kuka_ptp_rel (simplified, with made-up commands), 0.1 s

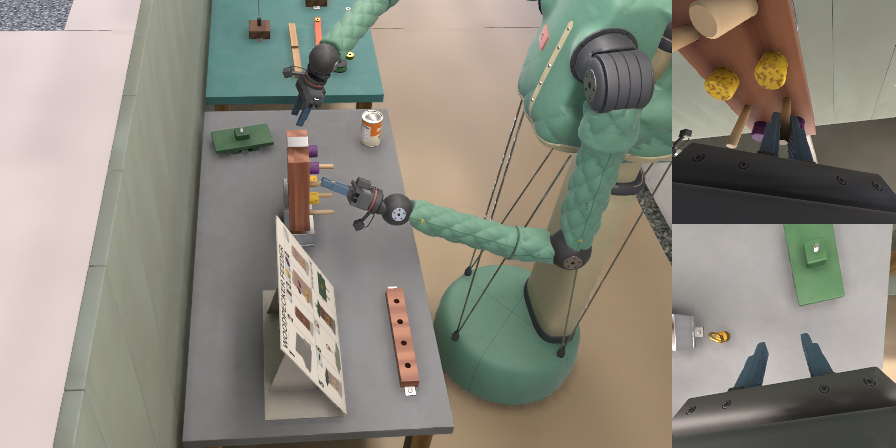R joints 60 49 -78 107 52 -70 48, 779 -211 143, 36 9 -93, 23 -97 0, 46. L joints -7 3 -8 113 -25 5 -4, 720 148 201, 93 -19 33, 0 87 50, 11. Torso joints 850. Camera 856 1574 1527, -8 -69 -72, -100 8 4

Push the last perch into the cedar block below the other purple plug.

R: PTP_REL {A1 0.00, A2 0.05, A3 0.01, A4 0.14, A5 -0.06, A6 -0.05, A7 0.09}
L: PTP_REL {A1 -0.07, A2 0.01, A3 0.01, A4 0.10, A5 0.01, A6 0.01, A7 -0.01}
L: GRIP(27.4)
